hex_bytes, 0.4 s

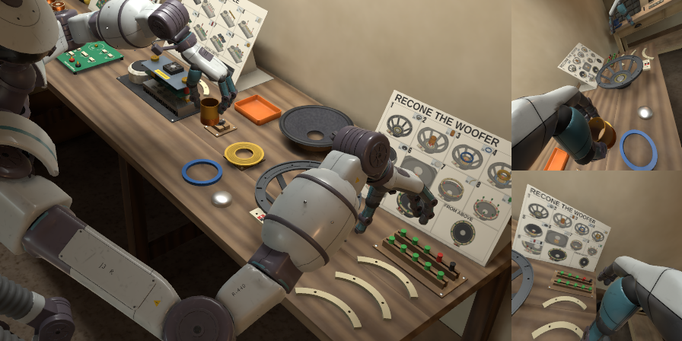R 319 942 1083, 0 100 0, 94 0 35, 119, tips 21 -14 152, 30 130 154, 6 130 155. L -95 966 1569, -1 100 0, -97 -1 23, 44, tips 21 -26 153, 30 -92 154, 6 -88 154. Base. Camera 1172, 2 60 80, 100 -3 0

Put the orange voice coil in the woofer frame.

800800800800800800000800800800800800800800800800AAE3487FF80A816851C20800800800800800800800800800800800800
